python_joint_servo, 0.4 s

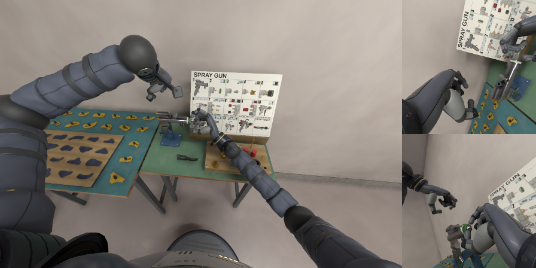R joints 29 13 -47 86 -7 24 100, 537 110 1020, -1 100 6, 77 -3 64, 8, tips 18 30 107, 18 63 108, 7 44 74, -10 40 66, -21 40 60. L joints 91 46 -70 117 52 -101 29, 548 227 1122, 17 50 -85, -94 33 0, 18, tips 17 -24 106, 17 -70 107, 6 -43 75, -10 -40 66, -22 -39 60. Torso joints 685. Base. Camera 128 10 1395, 67 8 -74, 12 -99 0
right.servo_j([0.508, 0.236, -0.815, 1.497, -0.129, 0.425, 1.746])
right.gripper.move(0.008)
right.move_thumb(0.018, 0.030, 0.107)
right.move_index(0.018, 0.063, 0.108)
right.move_middle(0.007, 0.044, 0.074)
right.move_ring(-0.010, 0.040, 0.066)
right.move_little(-0.021, 0.040, 0.060)
left.servo_j([1.589, 0.806, -1.222, 2.036, 0.908, -1.757, 0.513])
left.gripper.move(0.018)
left.move_thumb(0.017, -0.024, 0.106)
left.move_index(0.017, -0.070, 0.107)
left.move_middle(0.006, -0.043, 0.075)
left.move_ring(-0.010, -0.040, 0.066)
left.move_little(-0.022, -0.039, 0.060)
torso.move(0.685)
base.move(0.000, 0.000, 0.000)

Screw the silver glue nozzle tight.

right.servo_j([0.527, 0.304, -0.885, 1.629, -0.009, 0.150, 1.925])
right.gripper.move(0.007)
right.move_thumb(0.018, 0.031, 0.105)
right.move_index(0.018, 0.059, 0.107)
right.move_middle(0.007, 0.044, 0.073)
right.move_little(-0.021, 0.040, 0.059)
left.gripper.move(0.017)
left.move_ring(-0.010, -0.040, 0.067)
left.move_little(-0.021, -0.039, 0.060)
